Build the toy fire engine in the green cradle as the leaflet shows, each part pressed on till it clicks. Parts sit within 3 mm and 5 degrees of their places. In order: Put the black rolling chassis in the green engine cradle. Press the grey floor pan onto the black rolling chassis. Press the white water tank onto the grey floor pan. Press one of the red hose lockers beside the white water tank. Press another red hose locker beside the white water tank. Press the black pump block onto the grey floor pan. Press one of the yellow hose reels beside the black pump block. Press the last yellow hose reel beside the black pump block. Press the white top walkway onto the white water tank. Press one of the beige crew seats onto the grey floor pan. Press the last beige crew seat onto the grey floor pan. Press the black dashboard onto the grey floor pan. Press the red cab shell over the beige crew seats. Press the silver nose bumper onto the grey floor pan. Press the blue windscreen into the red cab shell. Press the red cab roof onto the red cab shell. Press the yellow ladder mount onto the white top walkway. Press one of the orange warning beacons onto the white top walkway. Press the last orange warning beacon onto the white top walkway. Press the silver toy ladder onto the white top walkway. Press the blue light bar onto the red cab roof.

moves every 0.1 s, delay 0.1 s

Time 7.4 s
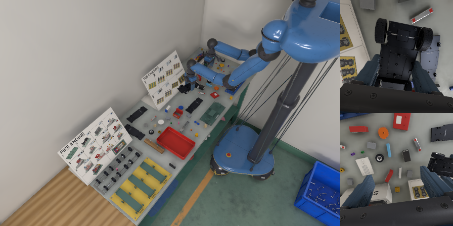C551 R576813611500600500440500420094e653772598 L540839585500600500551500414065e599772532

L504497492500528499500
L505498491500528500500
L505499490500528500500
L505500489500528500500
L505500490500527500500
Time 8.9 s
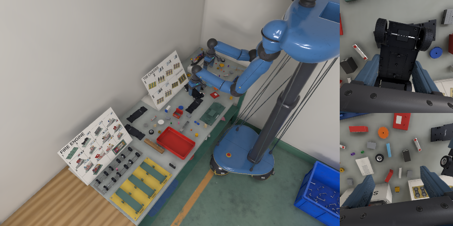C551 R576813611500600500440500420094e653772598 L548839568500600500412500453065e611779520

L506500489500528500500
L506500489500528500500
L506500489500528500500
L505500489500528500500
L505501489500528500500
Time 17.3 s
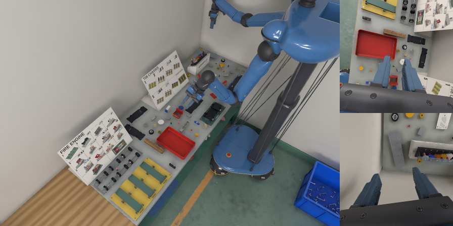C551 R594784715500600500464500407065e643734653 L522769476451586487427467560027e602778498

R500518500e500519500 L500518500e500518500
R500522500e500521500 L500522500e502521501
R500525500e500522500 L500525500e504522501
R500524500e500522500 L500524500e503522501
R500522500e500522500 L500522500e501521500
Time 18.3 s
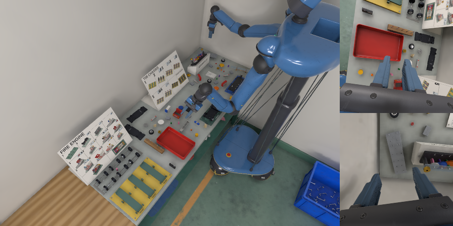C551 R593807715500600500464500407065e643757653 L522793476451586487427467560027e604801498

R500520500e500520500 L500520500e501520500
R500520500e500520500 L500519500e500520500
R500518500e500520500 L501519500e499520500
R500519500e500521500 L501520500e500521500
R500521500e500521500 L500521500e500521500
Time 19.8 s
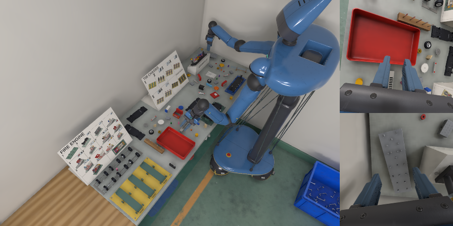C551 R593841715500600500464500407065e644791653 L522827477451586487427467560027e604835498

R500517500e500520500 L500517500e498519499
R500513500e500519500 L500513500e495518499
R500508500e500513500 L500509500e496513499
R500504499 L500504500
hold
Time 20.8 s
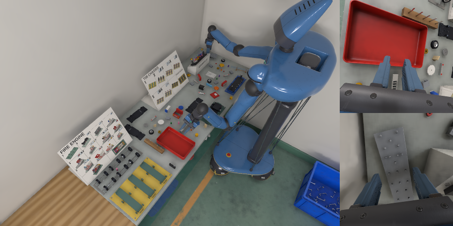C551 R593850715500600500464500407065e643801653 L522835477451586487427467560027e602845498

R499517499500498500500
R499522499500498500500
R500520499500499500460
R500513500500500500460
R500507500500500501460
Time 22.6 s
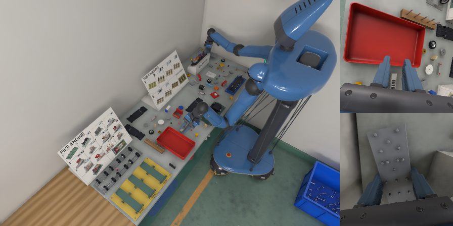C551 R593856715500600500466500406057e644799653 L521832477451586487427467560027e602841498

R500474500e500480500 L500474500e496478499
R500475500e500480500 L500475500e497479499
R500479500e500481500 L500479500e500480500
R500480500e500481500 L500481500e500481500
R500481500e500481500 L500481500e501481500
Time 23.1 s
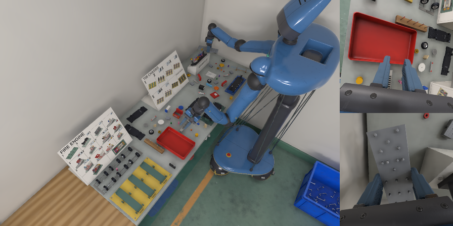C551 R593844715500600500466500406057e644788653 L522819476451586487427467560027e601830497

R500480500e500481500 L500480500e501480500
R500481500e500481500 L500481500e501480501
R500480500e500481500 L500480500e501480500
R501480500e500481499 L501481500e501480500
R501479500e500481500 L501480500e500480500
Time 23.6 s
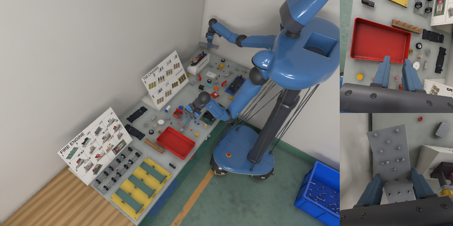C551 R593833715500600500466500406057e644777653 L522809477451586487427467560027e601819498

R500481500e500481500 L500480500e500481500
R500482500e500481500 L500481499e501481500
R500481499e500481499 L500481499e501481500
R500480499e500481499 L500480500e501480500
R500480500e500480500 L500480500e501480501
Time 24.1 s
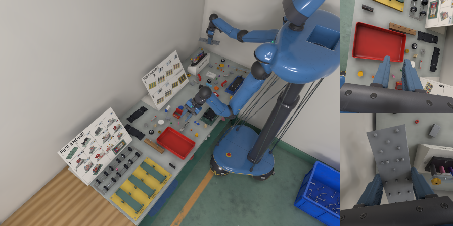C551 R593822715500600500466500406057e644766653 L522798476451586487427467560027e601808497

R500479500e500480500 L500480500e501480500
R500479500e500480500 L501480500e501480500
R500480500e500480500 L501480500e501480500
R501480500e500481500 L500480500e500480500
R501481500e500481500 L500481500e501480500
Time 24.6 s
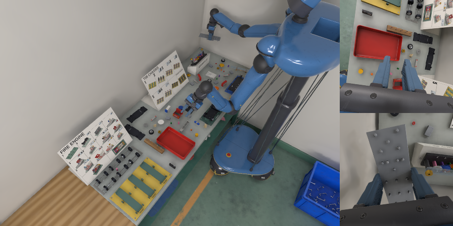C551 R593811715500600500466500406057e644755653 L522787477451586487427467560027e601797498

R500484500e500481500 L500484500e504481501
R500489500e500484500 L500489500e505485501
R500494500e500492500 L500494500e503492501
hold
hold
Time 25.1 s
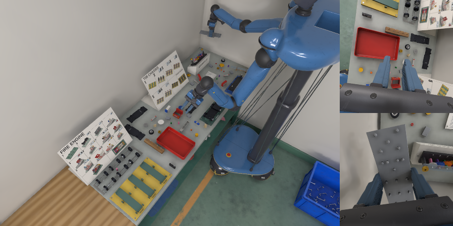C551 R593804715500600500466500406057e644746653 L522780477451586487427467560027e602789498

B500501500
B500506500
B500516500
B500527500
B500536500
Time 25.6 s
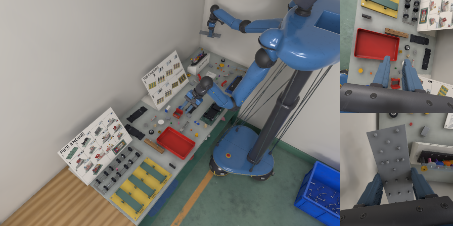C551 R592804713500600499466499406057e642746650 L520779475450586486427467560027e600789495

B500544500
B500550500
B500553500
B500554500
B500552500
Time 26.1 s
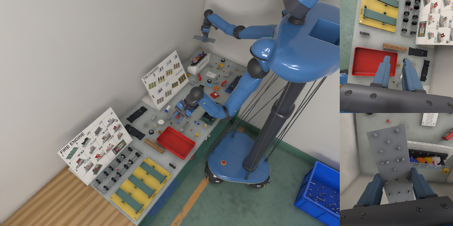C551 R576804692500600500466500406057e627746631 L505780454451586487427467559027e585789476

B500548500
B500542500
B501535500
B501525500
B500514500
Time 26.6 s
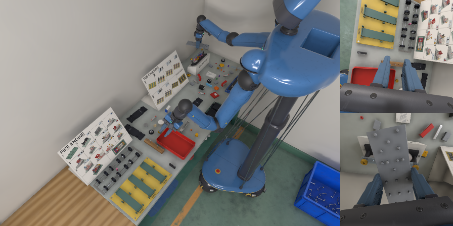C551 R561803672500600500466500406057e612746611 L489780434451586487427467559027e570789456

hold
hold
hold
L501499500
hold
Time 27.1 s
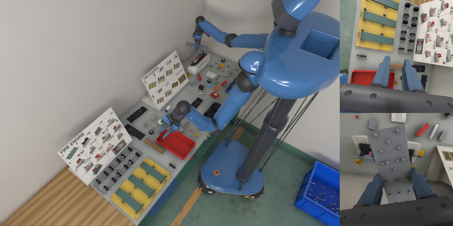C551 R559804670500600500466500406057e610746608 L488779432450586487427467560027e568789453

hold
hold
hold
hold
R503504487500507500500 L502505513500500499500
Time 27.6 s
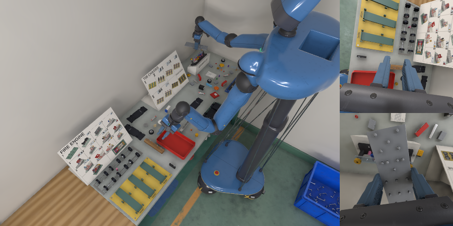C551 R558803669500600500466500406057e609746608 L487780431451586487427467559027e568789453

R505508470500514500500 L502514525501500497500
R506512458500519500500 L502520534501500495500
R506514451500522500500 L503523539501500494500
R508515447499524500500 L503525542502500494500
R508515447499524500500 L504525544502500495500
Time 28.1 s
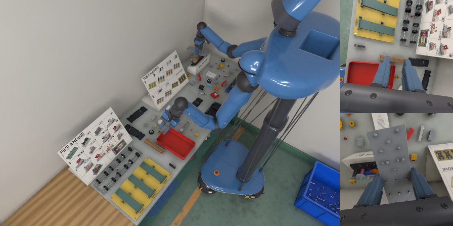C551 R561808653500600501442500419057e615764595 L488788446457589488425472559027e572790458

R508516447499524499500 L504524545502500495500
R508516447499525499500 L504525544502500494500
R508515447499525500500 L504525544502501494500
R508515447499524500500 L503525544502501494500
R508515447499524500500 L503524544502500494500
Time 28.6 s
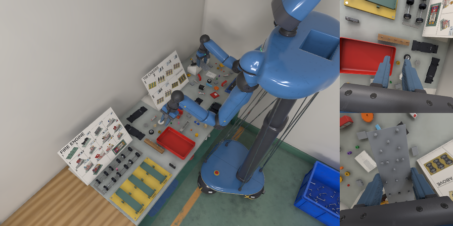C551 R565817624500600500411500454057e625781575 L490802470467594490422478558027e576791464

R508515448500525500500 L503524544502500494500
R508515448500525500500 L504525544502500494500
R508515448499524500500 L504524544502500494500
R508515448499524500500 L503524544503500495500
R507515448499524500500 L503524545503501495500
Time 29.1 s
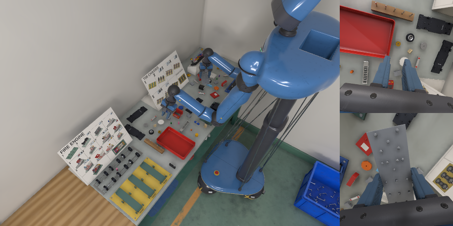C551 R570825596500600500400500499057e637789559 L492816495478597493420486558027e573790470

R507515448499524500500 L503524545502501494500
R508515449499524500500 L503524544502500494500
R508514451500523500500 L503524544503500494500
R507513454500522500500 L503524545503500494500
R505511462499518500500 L503524545502500495500
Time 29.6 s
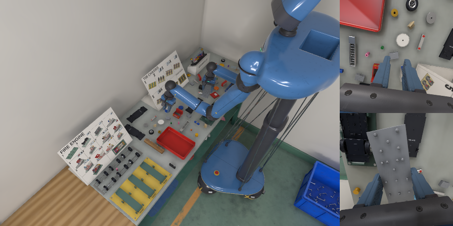C551 R574833567500600501410500543057e649792549 L494830520489599496419493558027e566786479

R504508473499513500500 L503524544502500495500
R502504486 L503524541503500495500
L502524535503500495500
L501523522
R500500500 L500520509
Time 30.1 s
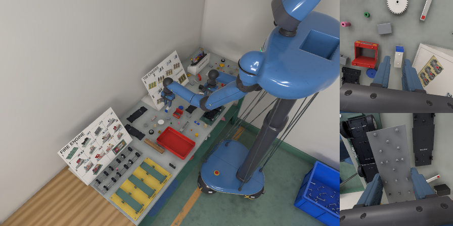C551 R575837555500600500420500560057e653793547 L496844543499600499418500557027e558779492

R500500499500501500500 L500511502
L499502500
hold
hold
hold
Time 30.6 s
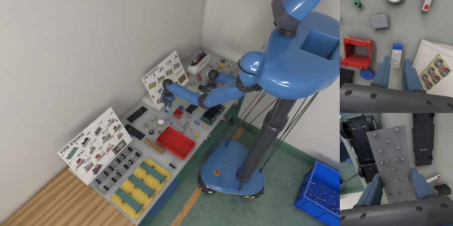C551 R575837555500600500421500561057e653793547 L496849545500600500418500557027e556777494

hold
R503504491 L500501499500496500500
R506509482 L499504499500492500500
R509514474 L500511499500494500500
R510516470 L500517499500497500500
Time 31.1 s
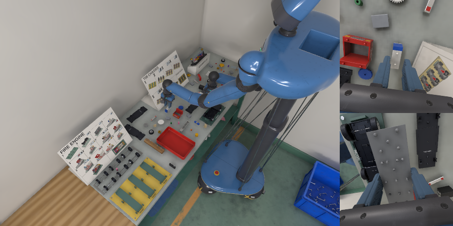C551 R577839551500600500421500561057e655793546 L496850545500600500415500552027e556777494

R510515471 L500520499
R509514474 L500518500500499500473
R507512479 L500511501
R505509484 L500505501
R503506491 L500501500
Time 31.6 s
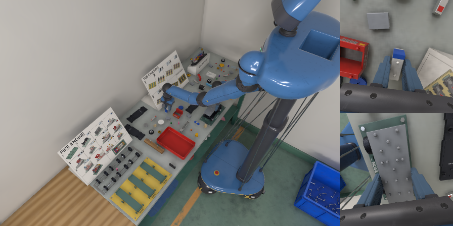C551 R581847536500600500421500561057e661793546 L496859545500600500413500550027e554775496

R501505497
R500506500
R500507501
R500507500
R500507500
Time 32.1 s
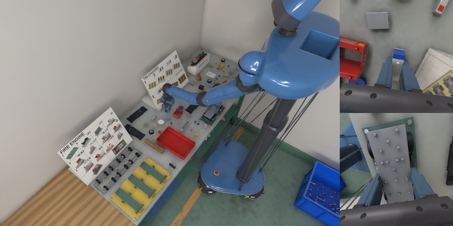C551 R582851534500600500421500561057e661793546 L496860545500600500413500550019e553775496

R500507500
R501509500
R501509500
hold
hold
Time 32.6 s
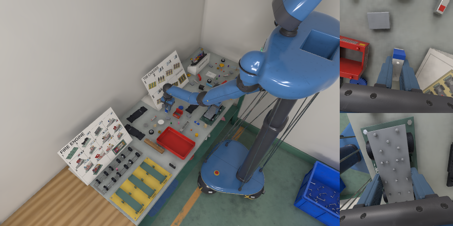C551 R582852534499600500421499561057e661793546 L496860545500600500413500550019e553775496

R501509501
hold
L498500501
hold
hold
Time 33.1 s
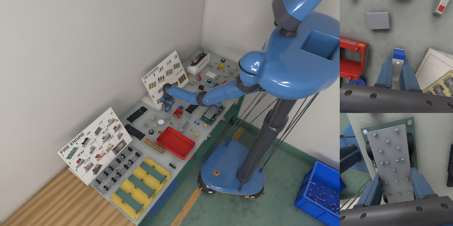C551 R582852534500600500421500561057e661793546 L496860545500600500413500550019e553775496

hold
R501504500
R501500500500500500510
R501499500500500500507
hold
R500498500
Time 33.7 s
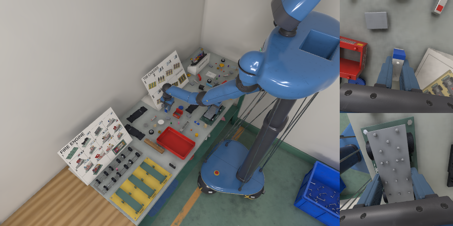C551 R582852534500600500421500561057e661793546 L495860545500600500413500550019e553775496

hold
hold
hold
hold
R501487503 L500487500
R503475507500498500500 L500472500
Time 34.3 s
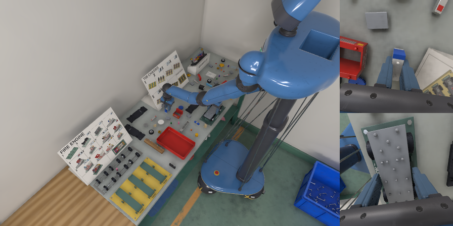C551 R582852534500600500421500561064e661793546 L496860545500600500413500550019e553774496

R509479520500490500500 L501461499
R516489535500482499500 L504455499
R519496544500478499500 L516460499500501499500
R520499547501477500500 L530469498
R520501548501477500500 L541484497499502500500
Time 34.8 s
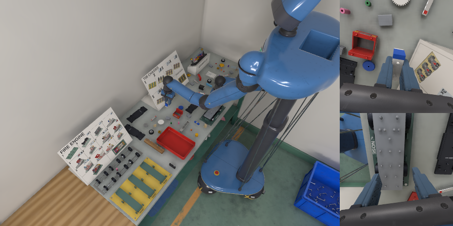C551 R588843548500600499409501541064e667793546 L498840545500600501413499550019e559779492

R520501548501476500500 L548498496499503500500
R520501548501476500500 L551505495
R520501549501477500500 L551506495500502499500
R520501549501477500500 L550505496500502499500
R519501549501476500500 L550505496500502499500
